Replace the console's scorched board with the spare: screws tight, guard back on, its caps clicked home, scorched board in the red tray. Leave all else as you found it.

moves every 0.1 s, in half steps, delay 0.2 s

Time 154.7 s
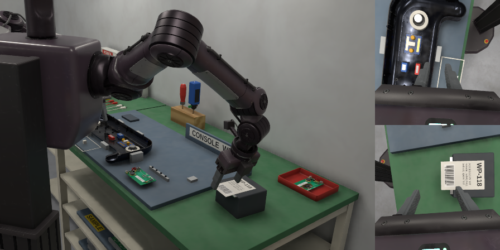C520 R535635503476591534582500557074e498526446 L420635625523594474425500434031e346543601

R475514479502488499500
R487506487500494500500
hold
hold
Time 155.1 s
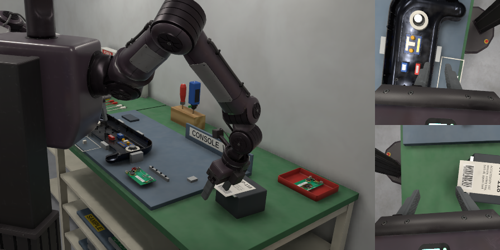C520 R528639498472591532575500566074e499519451 L420635625523594474425500434031e346542601

hold
hold
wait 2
R499500498
hold
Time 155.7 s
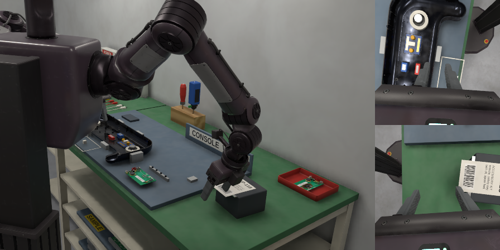C520 R528640498472591531575500566074e499519451 L420635625523594474425500434031e346542601

hold
hold
B503503499
B508511498
B514520497
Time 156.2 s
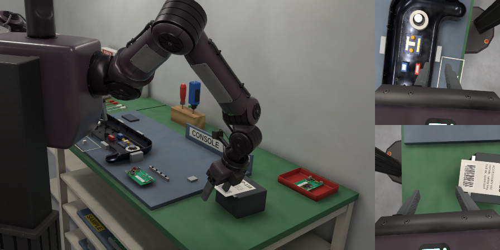C520 R528640498472591531575500566074e499519451 L420635625523594474425500434031e346542601

B521528496
B527535494
B531541493
B534546493
